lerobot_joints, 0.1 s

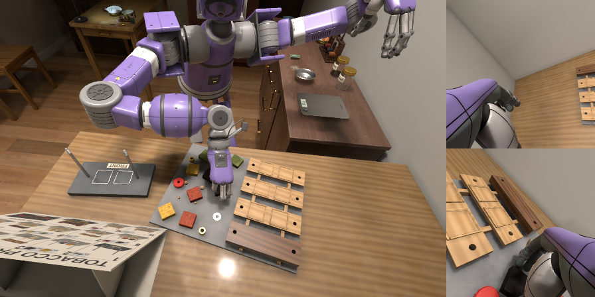R joints 120 40 -96 120 47 -87 90, 520 -109 854, -1 -7 -100, 99 -14 0, 49, tips 15 15 124, 24 79 125, 6 79 125, -10 41 66. L joints 160 66 -70 106 96 -110 40, 419 300 1215, 0 0 -100, -100 0 0, 96, tips 15 12 123, 21 -106 124, 4 -106 125, -13 -107 122. Torso joints 333. Base. Camera 837 -228 1438, -61 22 -76, 29 96 4
{"right_j1.pos": 120.2, "right_j2.pos": 40.4, "right_j3.pos": -96.3, "right_j4.pos": 120.0, "right_j5.pos": 47.2, "right_j6.pos": -87.3, "right_j7.pos": 89.7, "right_grip.pos": 51, "right_thumb_x.pos": 15.2, "right_thumb_y.pos": 14.6, "right_thumb_z.pos": 124.3, "right_index_x.pos": 23.8, "right_index_y.pos": 78.7, "right_index_z.pos": 125.4, "right_middle_x.pos": 6.4, "right_middle_y.pos": 79.2, "right_middle_z.pos": 125.4, "right_ring_x.pos": -10.1, "right_ring_y.pos": 40.5, "right_ring_z.pos": 66.5, "left_j1.pos": 160.2, "left_j2.pos": 66.5, "left_j3.pos": -69.8, "left_j4.pos": 105.8, "left_j5.pos": 95.9, "left_j6.pos": -109.7, "left_j7.pos": 40.3, "left_grip.pos": 100, "left_thumb_x.pos": 15.1, "left_thumb_y.pos": 12.0, "left_thumb_z.pos": 123.1, "left_index_x.pos": 21.1, "left_index_y.pos": -105.7, "left_index_z.pos": 124.2, "left_middle_x.pos": 4.0, "left_middle_y.pos": -106.2, "left_middle_z.pos": 125.3, "left_ring_x.pos": -12.5, "left_ring_y.pos": -106.9, "left_ring_z.pos": 121.5, "t1.pos": 332.7, "forward.pos": 0.0, "left.pos": 0.0, "turn_left.pos": 0.0}

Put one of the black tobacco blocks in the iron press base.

{"right_j1.pos": 119.4, "right_j2.pos": 40.4, "right_j3.pos": -96.7, "right_j4.pos": 119.9, "right_j5.pos": 46.2, "right_j6.pos": -86.9, "right_j7.pos": 90.0, "right_grip.pos": 43, "right_thumb_x.pos": 15.2, "right_thumb_y.pos": 19.0, "right_thumb_z.pos": 124.3, "right_index_x.pos": 23.8, "right_index_y.pos": 73.8, "right_index_z.pos": 125.4, "right_middle_x.pos": 6.4, "right_middle_y.pos": 74.4, "right_middle_z.pos": 125.4, "right_ring_x.pos": -10.0, "right_ring_y.pos": 40.5, "right_ring_z.pos": 66.6, "left_j1.pos": 160.2, "left_j2.pos": 66.5, "left_j3.pos": -69.8, "left_j4.pos": 105.8, "left_j5.pos": 95.9, "left_j6.pos": -109.7, "left_j7.pos": 40.4, "left_grip.pos": 100, "left_thumb_x.pos": 15.1, "left_thumb_y.pos": 12.0, "left_thumb_z.pos": 123.1, "left_index_x.pos": 21.1, "left_index_y.pos": -105.7, "left_index_z.pos": 124.2, "left_middle_x.pos": 4.0, "left_middle_y.pos": -106.2, "left_middle_z.pos": 125.3, "left_ring_x.pos": -12.5, "left_ring_y.pos": -106.9, "left_ring_z.pos": 121.5, "t1.pos": 332.7, "forward.pos": -0.2, "left.pos": -0.1, "turn_left.pos": 0.0}
